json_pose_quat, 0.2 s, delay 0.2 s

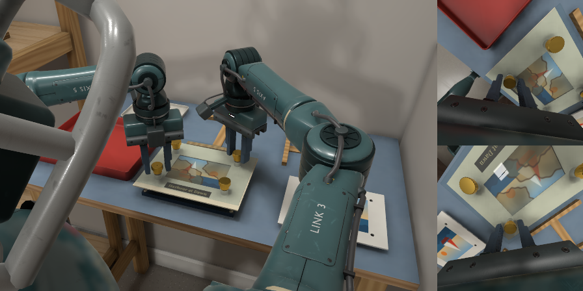R 592 -76 69, 1 -1 -100, 46 89 -1, 32. L 491 72 67, -1 -1 -100, 56 -83 0, 32. Base. Camera -51 -235 546, 78 25 -57, 31 -95 2
{"right": {"position": [0.592, -0.076, 0.069], "rotation": [0.006, 0.236, 0.972, -0.005], "gripper": 0.032}, "left": {"position": [0.491, 0.072, 0.067], "rotation": [0.002, 0.957, 0.290, -0.005], "gripper": 0.032}, "base": [0.000, 0.000, 0.000]}

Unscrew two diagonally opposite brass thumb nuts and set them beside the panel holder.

{"right": {"position": [0.592, -0.077, 0.068], "rotation": [0.008, 0.659, 0.752, -0.001]}, "left": {"rotation": [0.002, 0.982, -0.187, -0.005]}}
